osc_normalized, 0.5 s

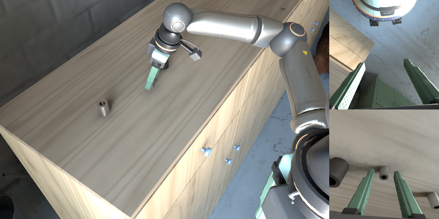R 354 -600 24, 29 -18 -94, 50 87 -1, 40. L 283 -30 254, 0 0 -100, 0 100 0, 80. Camera 417 49 596, -10 -67 -73, -98 18 -3

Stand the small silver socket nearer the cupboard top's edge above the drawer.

[0.001, -0.003, -0.016, 0.007, -0.013, -0.001, 1.00, 0.000, 0.000, 0.000, 0.000, 0.000, 0.000, -1.00]
